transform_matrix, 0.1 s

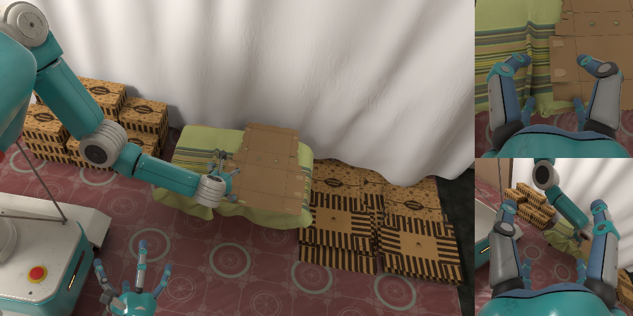R 456 -71 446, -31 94 -15, 90 25 -35, 126, tips 0 -73 123, 72 0 123, 0 72 123, -72 0 123. L 582 335 233, 7 70 -71, 73 45 51, 96, tips 0 52 123, 51 0 123, 0 -58 123, -60 0 123. Camera 661 -401 1263, -4 63 -78, 99 15 7
right matrix: 0.289 0.904 -0.315 0.456 0.247 0.247 0.937 -0.071 0.925 -0.348 -0.151 0.446; gripper: 0.126; thumb: 0.000 -0.073 0.123; index: 0.072 0.000 0.123; middle: 0.000 0.072 0.123; ring: -0.072 0.000 0.123
left matrix: -0.677 0.733 0.068 0.582 0.555 0.448 0.700 0.335 0.483 0.512 -0.710 0.233; gripper: 0.096; thumb: 0.000 0.052 0.123; index: 0.051 0.000 0.123; middle: 0.000 -0.058 0.123; ring: -0.060 0.000 0.123

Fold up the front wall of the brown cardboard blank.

right matrix: 0.288 0.904 -0.315 0.457 0.247 0.247 0.937 -0.071 0.925 -0.348 -0.152 0.446
left matrix: -0.668 0.742 0.058 0.576 0.552 0.442 0.707 0.336 0.499 0.504 -0.705 0.225; gripper: 0.105; thumb: 0.000 0.051 0.123; index: 0.052 0.000 0.123; middle: 0.000 -0.066 0.122; ring: -0.057 0.000 0.124
